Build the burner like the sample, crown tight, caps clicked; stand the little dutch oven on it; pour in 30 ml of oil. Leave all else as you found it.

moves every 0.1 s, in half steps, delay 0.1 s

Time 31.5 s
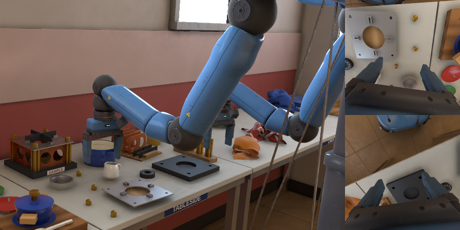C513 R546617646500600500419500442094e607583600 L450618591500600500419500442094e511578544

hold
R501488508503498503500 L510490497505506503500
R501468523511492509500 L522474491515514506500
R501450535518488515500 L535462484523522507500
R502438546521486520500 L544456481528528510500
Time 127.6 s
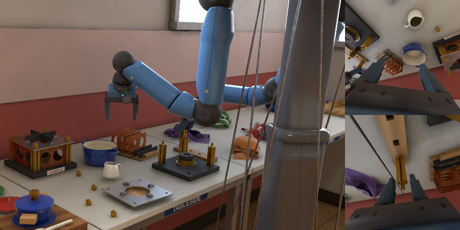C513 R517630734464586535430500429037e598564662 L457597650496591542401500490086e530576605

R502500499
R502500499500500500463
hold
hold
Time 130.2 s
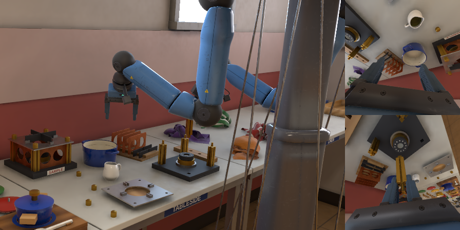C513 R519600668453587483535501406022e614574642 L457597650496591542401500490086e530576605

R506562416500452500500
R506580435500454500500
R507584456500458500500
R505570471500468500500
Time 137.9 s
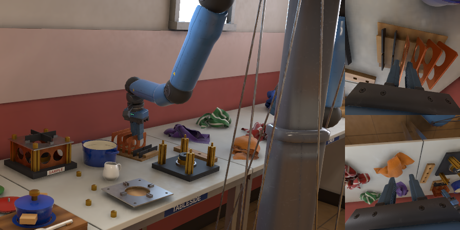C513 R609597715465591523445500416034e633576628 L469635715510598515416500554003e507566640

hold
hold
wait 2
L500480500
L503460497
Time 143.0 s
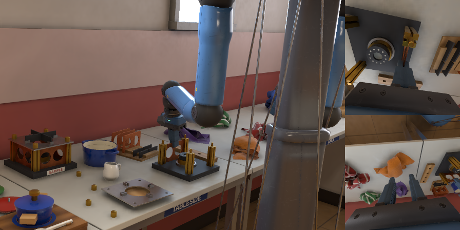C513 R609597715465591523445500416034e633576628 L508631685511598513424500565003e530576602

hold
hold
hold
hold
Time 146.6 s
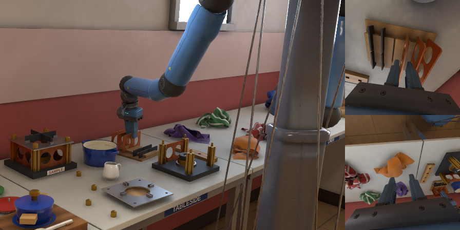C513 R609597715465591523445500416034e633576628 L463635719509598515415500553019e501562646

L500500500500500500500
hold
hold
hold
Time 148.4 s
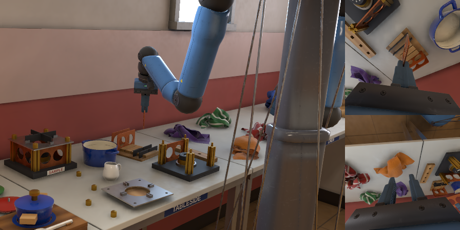C513 R609597715465591523445500416034e633576628 L479602699497598518401500486003e519574622

L568502417497460499500
L567502415500460500500
L566502413500460500500
L565502416499458498500
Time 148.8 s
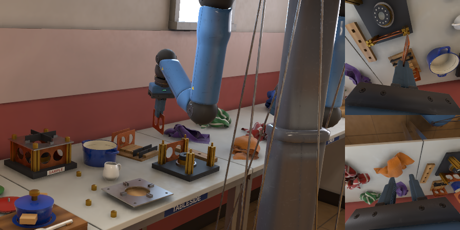C513 R609597715465591523445500416034e633576628 L494602680492598516410500456003e530576602

L564508418499456498500
L559518424500456500500
L540528447500464500500
L520532472499476498500
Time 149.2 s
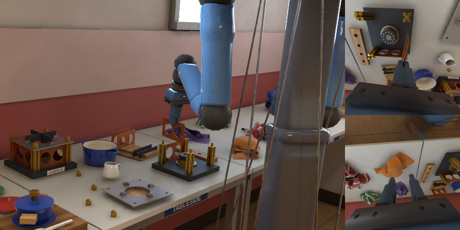C513 R609597715465591523445500416034e633576628 L507605663487598513429500429003e535573582

L509522489499488498500
hold
hold
hold
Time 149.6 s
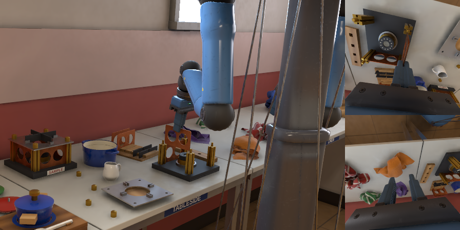C513 R609597715465591523445500416034e633576628 L509609661487598511435500424003e535572579

hold
L498502501
L495506504
L495506504498502501500
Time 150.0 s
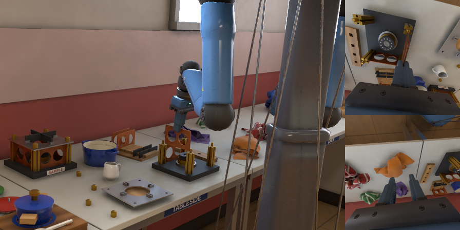C513 R609597715465591523445500416034e633576628 L508610661487598511435500424003e535572580

L497506503
L498508501
L498508501
L500508500
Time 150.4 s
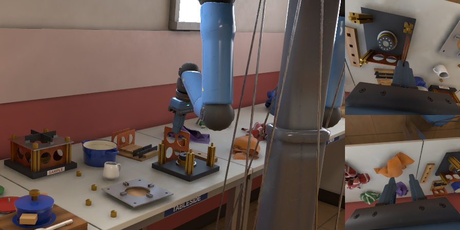C513 R609597715465591523445500416034e633576628 L508611662487599511435499424003e535573580

L500508500
L500508500
L500508500
hold
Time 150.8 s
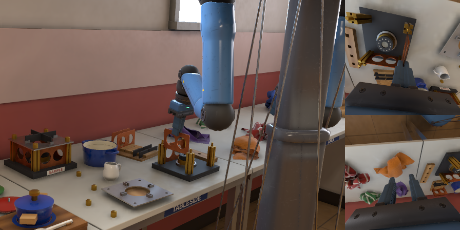C513 R609597715465591523445500416034e633576628 L508614662487599511435500424003e535572580

hold
L500500500
hold
L500502500
L500514500
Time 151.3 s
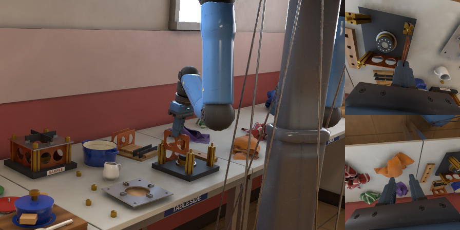C513 R609597715465591523445500416034e633576628 L508614662487599511435500424003e535572580

L500528500
L500536500
L499538498
L499538498
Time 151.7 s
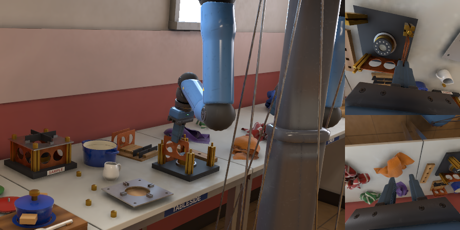C513 R609597715465591523445500416034e633576628 L508622662487599511435500424003e536572578

L498536501
L498532501
L499528503
L499520503
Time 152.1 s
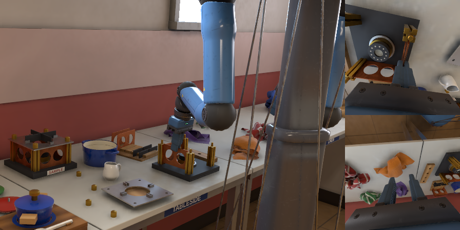C513 R609597715465591523445500416034e633576628 L508630661487599510435500424003e536572578

L497510503
L497508503
hold
L497506503500500500500
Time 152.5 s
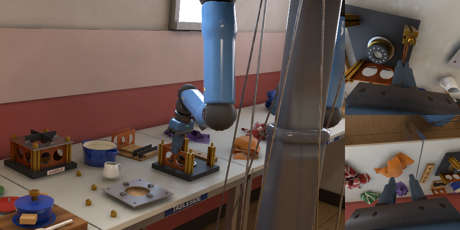C513 R610597714465591523445500416034e633576628 L508630661487598511435500424003e536572578

hold
L497508503500500500513
L498504501
L499500498
hold
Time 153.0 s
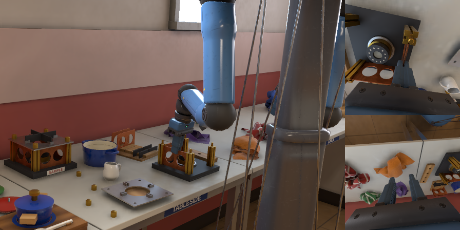C513 R609597714465591523445500416034e633576628 L508630661487598511435500424003e536572577

L502500499
L502498499
hold
hold
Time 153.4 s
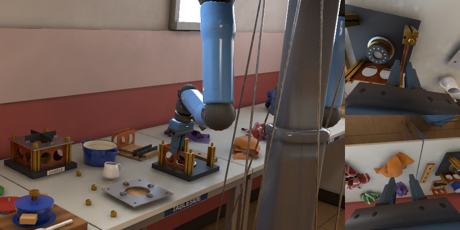C513 R609597715465591523445500416034e633576628 L508630661487598511435500424016e536572577

hold
hold
L498478501500502500500
L496456506500504500500
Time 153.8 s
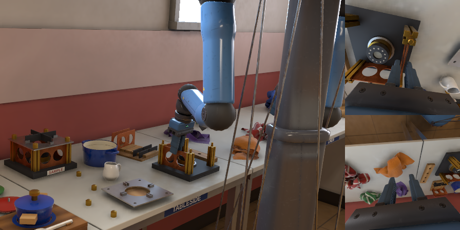C513 R609597715465591523445500416034e633576628 L508628661487598511434500425016e536571577

L481446525500516500500
L463448548500532500500
L448462565500546500500
L436480580498552501500
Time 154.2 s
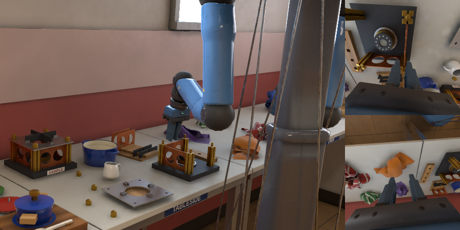C513 R609597714465591523445500416034e633576628 L499617673490598515416500446016e535575589

L431492586498552501500
L432498583500550500500
L434498581500550500500
L432498581500550500500
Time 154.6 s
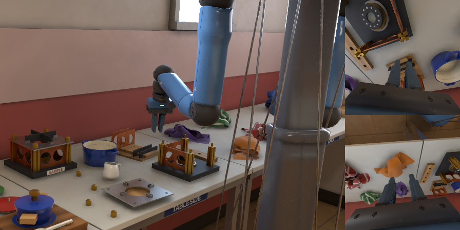C513 R609597715465591523445500416034e633576628 L484617691497599516402500482016e525576611

L432498583500548500500
L434500582503548501503
L434504581503550501500
L435510578500552500500
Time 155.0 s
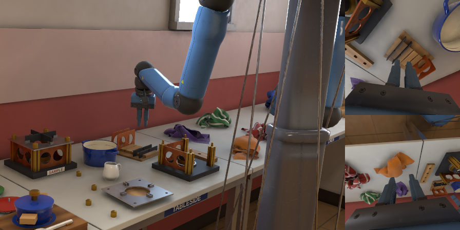C513 R609597715465591523445500416034e633576628 L468618710504599517402500520019e512571631

L439524572500550500500
L446538566501546502500
L461542548501538502500
L476538531503528501500
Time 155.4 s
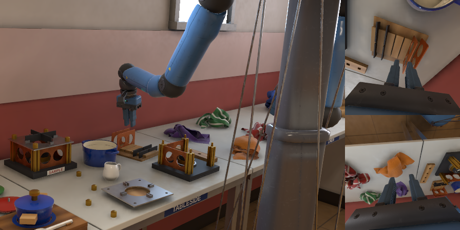C513 R609597715465591523445500416034e633576628 L458626722509599514414501551019e499560648

L490524514503514501500
hold
hold
L502500499500500500500
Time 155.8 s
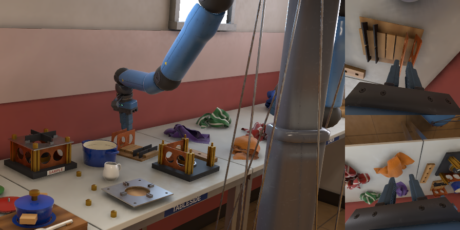C513 R609597715465591523445500416034e633576628 L457628723509598515416500554019e497558650

L500500500
hold
L500502500
L500514500
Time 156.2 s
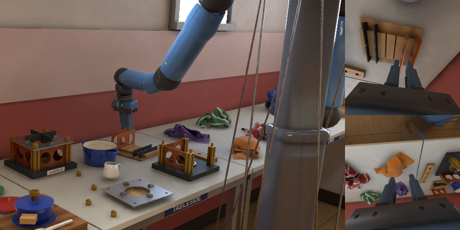C513 R609597715465591523445500416034e633576628 L457628724509598515416500554019e497557650

L499526498
L499530498
L500528500
L500516500
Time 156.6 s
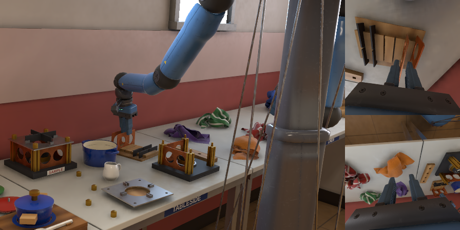C513 R609597715465591523445500416034e633576628 L457634723510598514416500554019e496556652

hold
hold
L501500497500500500481
hold
L500500500
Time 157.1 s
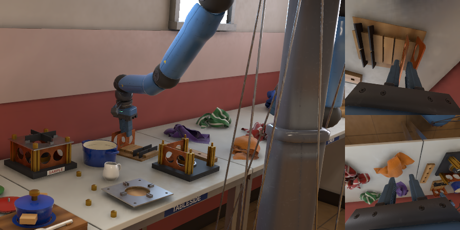C513 R609597715465591523445500416034e633576628 L457635723510598514416500554019e496556652

hold
hold
hold
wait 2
L500478500500498500500
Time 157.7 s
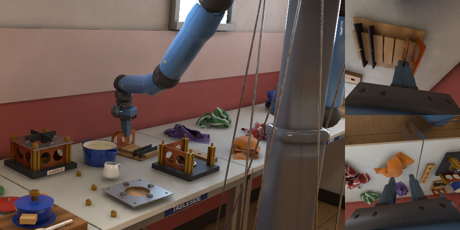C513 R609597715465591523445500416034e633576628 L457635723510598514416500554003e496556652

L500454500500494500500
L500430500500484500500
L502410499500472500500
L508400498500464500500
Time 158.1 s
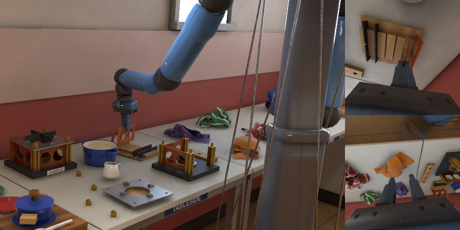C513 R609597715465591523445500416034e633576628 L456623723508598515411500546003e498559649

L520404489500460500500
L545424477500456500500
L571448466500454500500
L585472458500456500500
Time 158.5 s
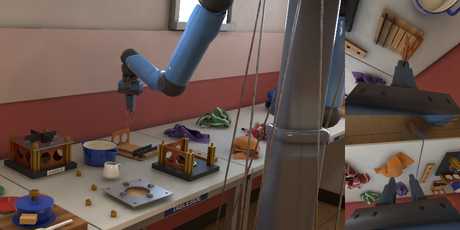C513 R609597715465591523445500416034e633576628 L464605720502598517401499516003e506565642

L592488453499460498500
L594498453499464498500
L594502453499464498500
L595502454500464500500
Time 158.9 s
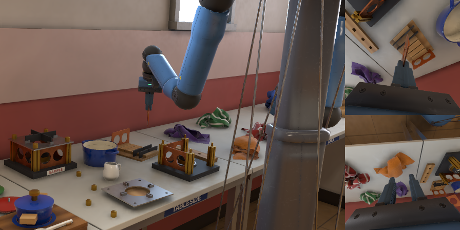C513 R609597715465591523445500416034e633576628 L484602710497598517401500486003e518572630

L594500453500464500500
L592500453499464498500
L592500453499464498500
L592500453499464498500
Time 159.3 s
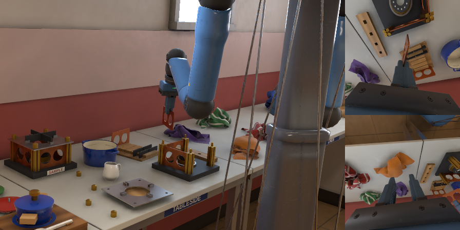C513 R609597715465591523445500416034e633576628 L507602699492598516411500455003e526575617

L592502453500462500500
L590510454500460500500
L583518458499460498500
L558526471499468498500
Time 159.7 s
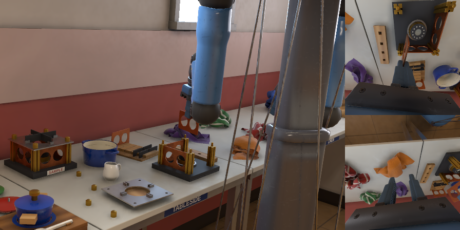C513 R609597715465591523445500416034e633576628 L525604690488598513425500433003e529576607

L531532486499480498500
L513522494499490498500
hold
hold
